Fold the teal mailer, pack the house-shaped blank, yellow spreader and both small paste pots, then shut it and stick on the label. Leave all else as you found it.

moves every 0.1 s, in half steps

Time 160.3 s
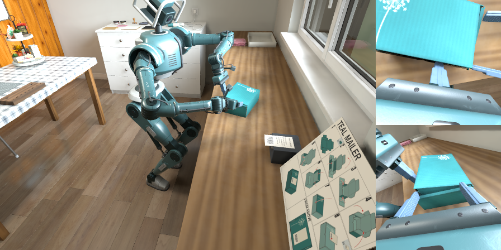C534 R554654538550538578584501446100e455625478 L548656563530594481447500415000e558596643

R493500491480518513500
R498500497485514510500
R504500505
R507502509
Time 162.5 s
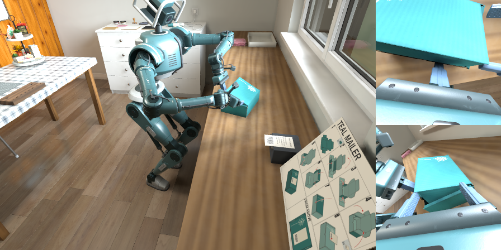C534 R556647538547536580576529442100e458622477 L548656563530594482447500415000e558596643

R510480497522502521500e517492502 L503514500
R508488497514502514500
hold
hold
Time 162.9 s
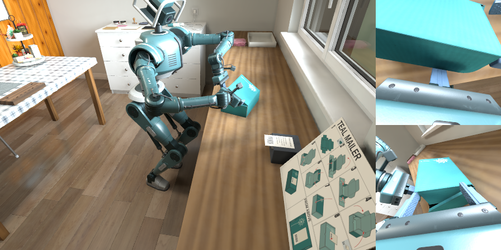C534 R557645538545534583573540444100e460621477 L548656563530594481447500415000e558596643

hold
R509494495510502513500
R517482492521502527500
R523476490529502533500
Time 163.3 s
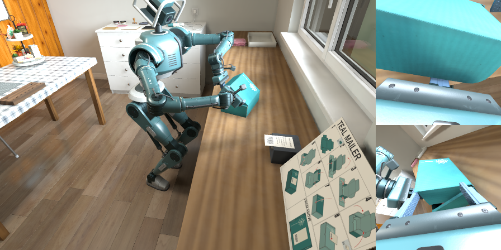C534 R559642537542531585567553448100e462621478 L548656563530594481447500415000e558596643

R523476490528504536500e530508512
R517486492519504524500e519514511
R508496497507502509500e507508505 L501512502
L499502506501498502500
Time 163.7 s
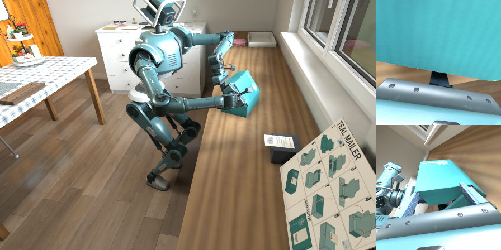C534 R561640536539526588558567454101e466623480 L548656563530594481447500415000e558596643

L496490514499498498500
R502500499 L497480528491498482500
L503474539480500465500
L509480547473500455500
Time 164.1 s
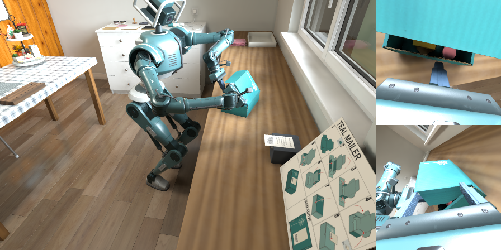C534 R562640535539526588558567454100e466622480 L548652569545585473448501415000e559594648

L516486543473498455500e503498543
L527492540473498455500e502508542
L534494534475500459500e501514540
L525498521485500474500e501514527
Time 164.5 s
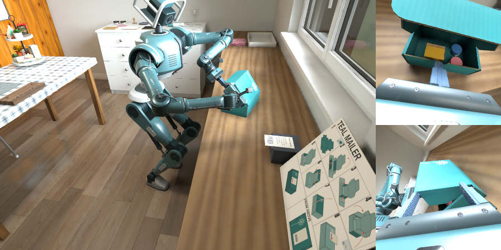C534 R562640536539527588558567454100e466623480 L554650578567562460449500414000e559596658

Le501504507
hold
L500500497500500500500
hold
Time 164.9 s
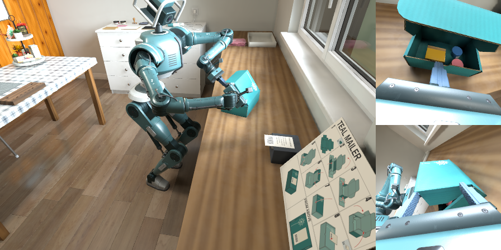C534 R562640536539527588558567454100e466622480 L554650578568560459449500414000e559596659

hold
hold
L500498500
hold
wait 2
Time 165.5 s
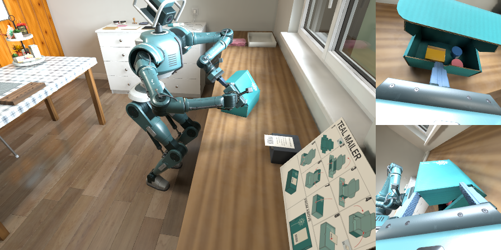C534 R562640536539527588558567454100e466622480 L554650577568560459449500414000e559596659

R503498498502500503500 L519502492496500495500
R505496496503498508500 L539506485495500491500
R506496498 L548512480
R502498499501500502500 L545518480498500497500
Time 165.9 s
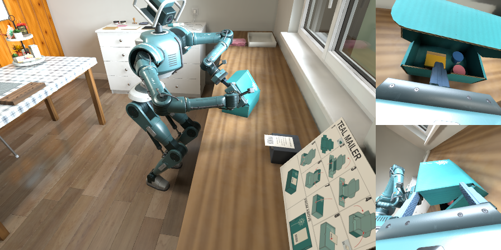C534 R563639535538526589556570455100e467622480 L562652574571557458449500414000e559598659

R500500500 L544524478
L540532476500500500500
L539532475501500502500
L537528476502500503500e500508484
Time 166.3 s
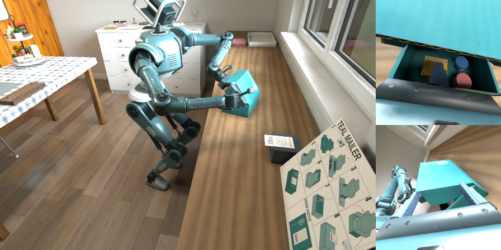C534 R563639535538526589556570455100e467622480 L571658569571557458449500414000e559601658

L535524480502500506500e500502487
L532522482503500508500e501498492
L529518482502500506500
L525520483504500505500
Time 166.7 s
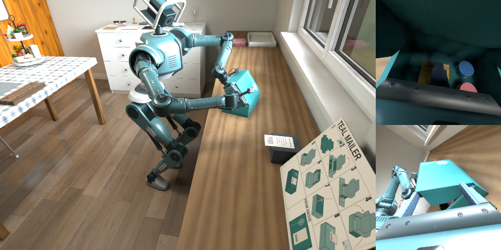C534 R563639535538526589556570455100e467623480 L577662565568561459449500414000e559602655

L522518485505500506500
L518516491
L511510494501502504500
hold
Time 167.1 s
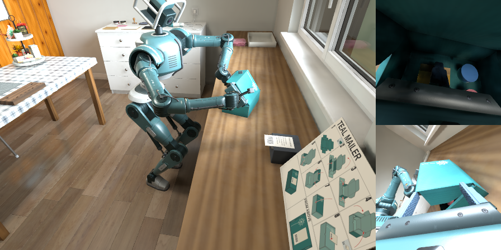C534 R563639535538526589556570455100e467623480 L580665563566564460449500414000e559603654

L500498500500500500500
hold
hold
R500504500501496502500 L503506498501498502500
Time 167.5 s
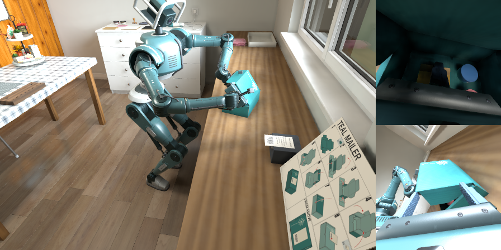C534 R562639535538526589556570455100e467623480 L580665563566564461449500414000e559603654

R501508502504494505500 L508514497502494503500
R500508503507496509500 L506516498
R495508504510498515500e507514509 L503512500501498502500
R492508503512498521500e506516511 L498510501
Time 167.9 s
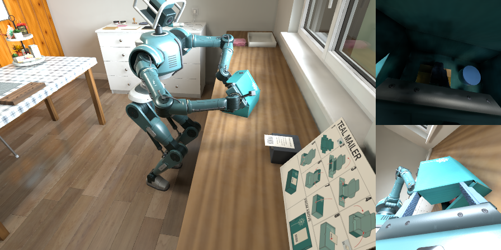C534 R562641536533524591551577461100e469625481 L581667563567565463451500413000e559604652

R492508503513498523500e505516509
R494506505515500522500e502520509
R494506505512500519500
R495508504508500514500
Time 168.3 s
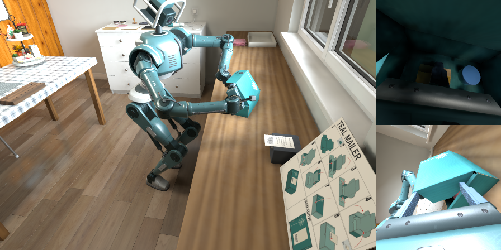C534 R560642537530520593539587469100e470628483 L581667563567564463451500413000e559604652

R498508501
hold
R500506500498500501497
R500506500498500501509
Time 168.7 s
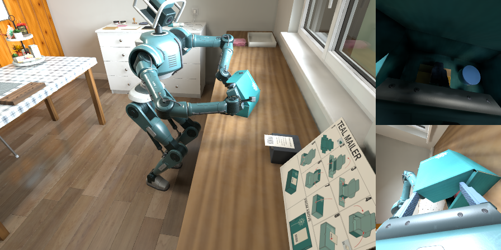C534 R560642537529520594538587470099e470629483 L581667563567564463451500413000e559604652

hold
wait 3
R503508498 L503508500
R503510498 L506506498499500498500
L511506494496500495500
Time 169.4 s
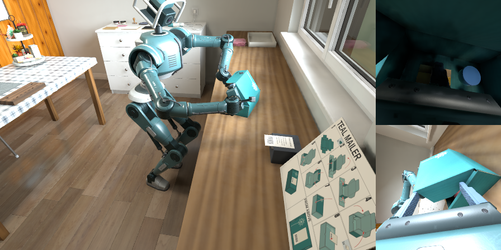C534 R560643537529520594538588470100e470629483 L582667563567564462451500413000e559604652

L514506492496500495500
L517506492498500494500
L517502492497500492500
hold
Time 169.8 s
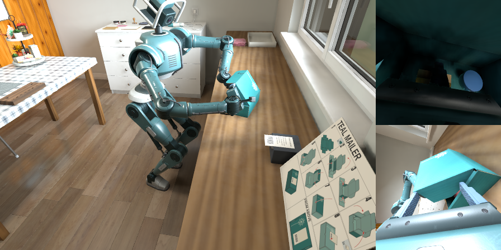C534 R560643537529520594538588470100e470629483 L585667561570560461451500413000e559606651

hold
hold
L502498503501500502540
L503498508502500503540
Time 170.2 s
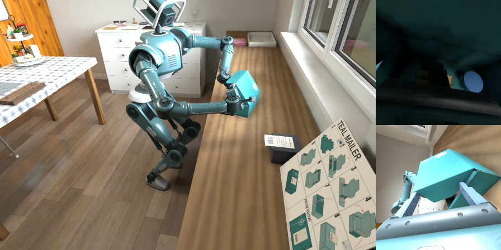C534 R560643537529520594538587470100e470629483 L585667561570559461451500413003e559606651

L504498505501500502540
L501500502501500502540
L500502500500500500540
L502502499500500500540
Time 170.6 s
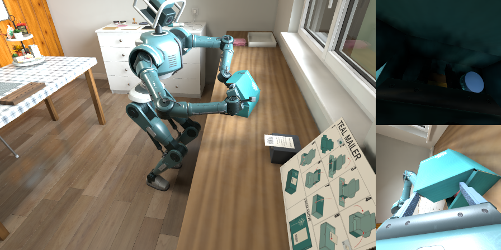C534 R560643537529520594538587470100e470629483 L585667562570560461451500413039e559605652

L500502500500500500540
L502500499500500500540
L500500500500500500533e500494497
L500502500501500502500e500494497
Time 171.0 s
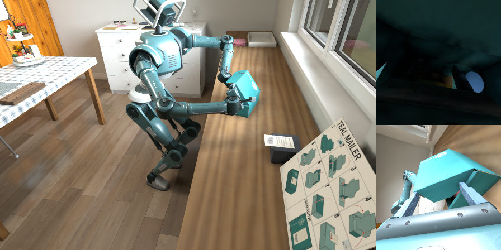C534 R560643537529520594538587470100e470629483 L585667562570560461451500413075e559605652

L494506502502500506500e500494497
L491510505506500511500
L488512507507500512500
L488510507506500511500
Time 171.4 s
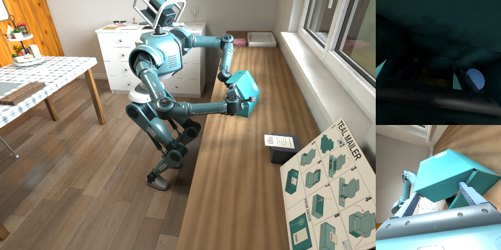C534 R560643537529520594538587470100e470629483 L583668563566565463451500413090e559604652

hold
hold
L500502500
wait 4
L503504500
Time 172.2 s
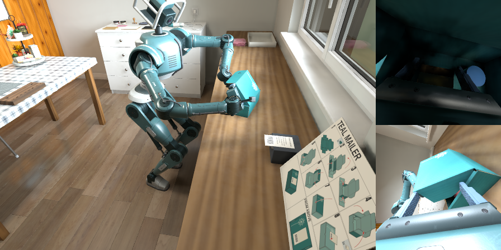C534 R560643537529520594538587470100e470629483 L582669563565567464451500413090e559604652

hold
hold
hold
L502500499501500502460
L502500499501500502460
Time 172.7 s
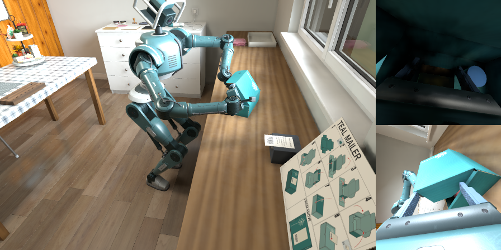C534 R560643537529520594538587470100e470629483 L583669564564568464451500413088e559604652

L500500500500500500460
L500502500500500500460
L500502500500500500490
L500502500500500500490
